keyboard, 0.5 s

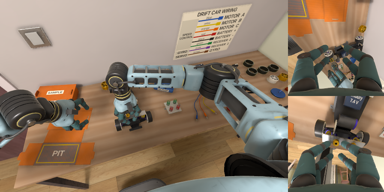R -63 517 276, 9 99 -14, 85 0 52, 24, tips 19 -20 131, 19 20 131, -19 13 131, -19 -15 131. L -240 453 252, 15 89 43, -4 -43 90, 36, tips 19 26 131, 19 -26 131, -19 -26 131, -19 26 131. Base. Head -17 53. Camera 656, 0 80 60, 100 0 0

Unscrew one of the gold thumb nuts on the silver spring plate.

R> a17 w4 e60 x1 thumb 0 1 0 index 0 -1 0 middle 0 1 0 ring 0 -1 0 L> x1
